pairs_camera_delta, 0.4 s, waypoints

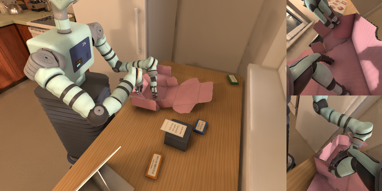R -32 -18 1017, -5 81 58, 34 -53 78, 0, tips 14 36 103, 19 45 104, 3 47 104. L 67 -21 1135, 4 79 61, -18 -59 79, 81, tips 13 11 103, 18 -89 104, 2 -91 105. Base. Camera 1497, -2 -77 -63

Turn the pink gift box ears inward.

R: position x=+39 y=+22 z=-1 rotation rx=+4.7 ry=-8.1 rz=+10.3 thumb thumb_x=+1 thumb_y=+16 thumb_z=-7 index index_x=-2 index_y=-10 index_z=-5 middle middle_x=+0 middle_y=-4 middle_z=-2 | L: position x=-2 y=+11 z=+9 rotation rx=+1.9 ry=+0.1 rz=+1.7 grip=-7 thumb thumb_x=-2 thumb_y=-6 thumb_z=+1 index index_x=+0 index_y=+0 index_z=+1 middle middle_x=+8 middle_y=+6 middle_z=+2 | base forward=+0 left=+0 turn_left=+0.0
